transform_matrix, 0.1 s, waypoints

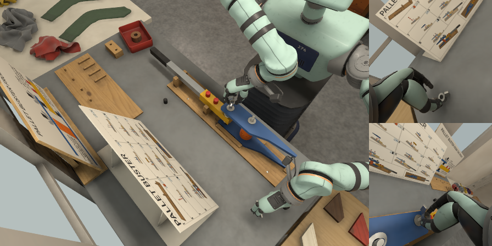R 473 -13 1009, 0 0 -100, 58 -81 0, 6, tips 13 26 104, 13 52 105, 6 38 53. L 643 251 894, 0 0 -100, -95 32 0, 18, tips 13 -18 104, 13 -61 105, 5 -37 63. Base. Camera 898 191 1669, -35 -35 -87, -69 73 -1
right matrix: 0.814 0.580 0.004 0.473 0.580 -0.814 -0.001 -0.013 0.002 0.003 -1.000 1.009; gripper: 0.006; thumb: 0.013 0.026 0.104; index: 0.013 0.052 0.105; middle: 0.006 0.038 0.053
left matrix: -0.316 -0.949 0.002 0.643 -0.949 0.316 -0.003 0.251 0.002 -0.003 -1.000 0.894; gripper: 0.018; thumb: 0.013 -0.018 0.104; index: 0.013 -0.061 0.105; middle: 0.005 -0.037 0.063
base: 0.000 0.000 0.000

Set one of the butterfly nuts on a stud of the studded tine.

right matrix: 0.809 0.588 0.005 0.473 0.588 -0.809 -0.005 -0.013 0.001 0.007 -1.000 1.006; gripper: 0.000; thumb: 0.013 0.034 0.101; index: 0.014 0.044 0.102; middle: 0.006 0.038 0.054
left matrix: -0.311 -0.950 0.003 0.643 -0.950 0.311 -0.001 0.252 0.000 -0.003 -1.000 0.894; gripper: 0.019; thumb: 0.013 -0.019 0.104
